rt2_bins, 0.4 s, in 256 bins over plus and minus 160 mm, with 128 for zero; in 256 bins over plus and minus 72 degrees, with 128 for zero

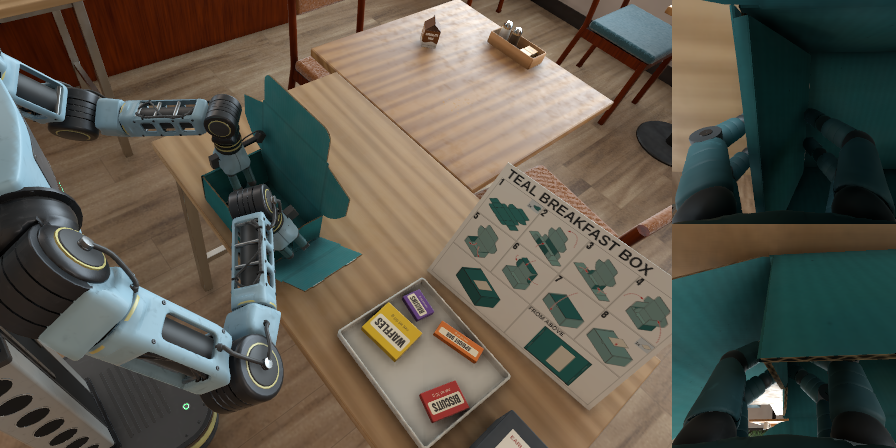R 479 -124 39, 44 1 -90, 0 100 1, 0, tips 17 -7 131, 19 8 127, -19 9 131, -19 -7 125. L 468 98 33, 9 4 -100, 1 -100 -3, 41, tips 18 28 131, 19 -29 131, -19 -28 131, -19 30 131. Base. Camera 122 -582 899, 44 41 -80, 78 -61 11

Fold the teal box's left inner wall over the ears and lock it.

0 128 128 128 128 128 128 255 128 128 128 128 128 128 128 128 128 128 128 128 127 132 128 128 128 128 174 128 130 128 128 130 128 128 131 128 128 129 129 128 128 128
